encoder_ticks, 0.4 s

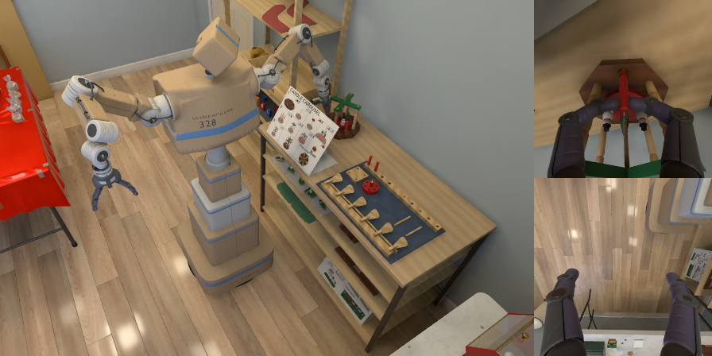R joints -6 132 1 103 -71 38 23, 287 -521 347, 0 0 -100, 0 100 0, 126, tips 0 -74 146, 0 74 147. L joints 51 127 -113 106 -22 -3 50, -2 690 110, 8 25 -96, -94 34 1, 9, tips 0 14 129, 0 -11 130. Torso joints 568. Base. Camera 1347 -523 1417, -59 36 -72, 51 86 2
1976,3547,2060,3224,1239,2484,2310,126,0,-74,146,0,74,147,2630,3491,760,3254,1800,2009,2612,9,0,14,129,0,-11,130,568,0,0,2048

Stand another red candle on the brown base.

1976,3547,2060,3224,1239,2484,2310,126,0,-74,146,0,74,147,2634,3485,754,3250,1804,2008,2612,0,0,9,126,0,-2,125,568,0,0,2048
